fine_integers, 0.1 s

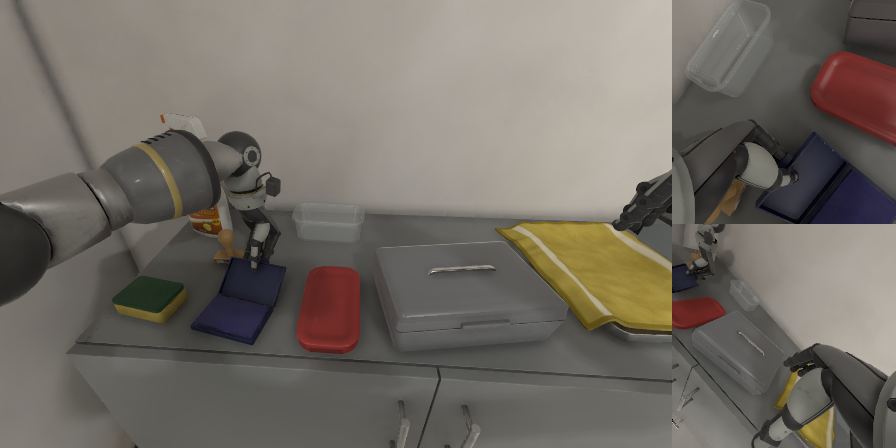R 567 -271 242, 0 0 -100, 99 15 0, 81, tips 12 -10 103, 18 88 105, 3 89 105, -11 90 103, -24 86 87. L 760 179 40, -61 14 -78, -71 34 62, 2, tips 13 -30 105, 18 -45 106, 4 -43 105, -10 -41 103, -23 -43 92. Camera 346 6 393, 85 6 -53, 7 -100 0
56701,-27112,24247,20445,23849,3,8060,1224,-1048,10322,1789,8761,10475,315,8942,10533,-1065,8986,10251,-2357,8642,8659,76032,17891,4022,14352,-21647,-6666,172,1284,-2980,10538,1764,-4488,10624,357,-4336,10469,-1050,-4078,10255,-2319,-4253,9223

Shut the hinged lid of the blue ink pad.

56710,-27108,24239,20447,23849,-1,8060,1233,-1063,10339,1791,8960,10457,320,8963,10530,-1058,8982,10254,-2378,8809,8617,75932,17991,4215,14411,-21712,-6622,0,1384,-4580,9938,1764,-3988,10324,357,-4186,10340,-1046,-4000,10246,-2306,-4153,9211
